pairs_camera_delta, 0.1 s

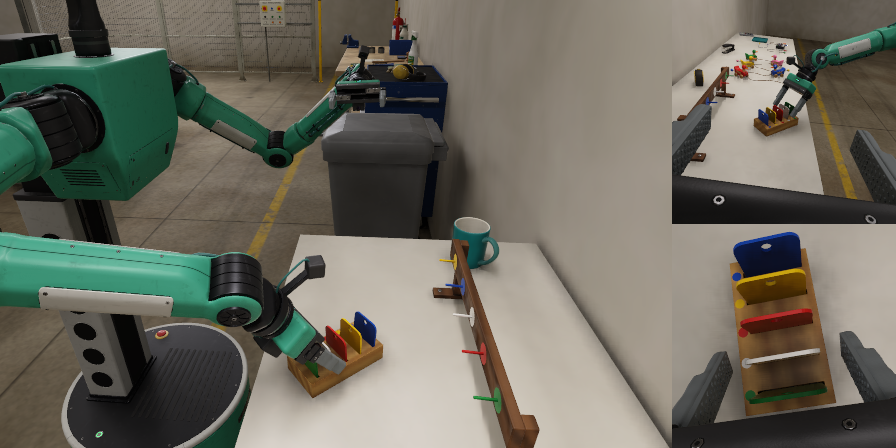R -26 194 678, 49 54 69, 58 39 -72, 85. L 50 -292 1030, -9 53 -84, -99 1 11, 110. Camera 550, 0 -88 -47

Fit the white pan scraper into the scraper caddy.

R: position x=-9 y=-29 z=-22 rotation rx=-0.1 ry=+0.0 rz=+0.0 | L: position x=+0 y=+0 z=+0 rotation rx=-0.1 ry=+0.0 rz=-0.1
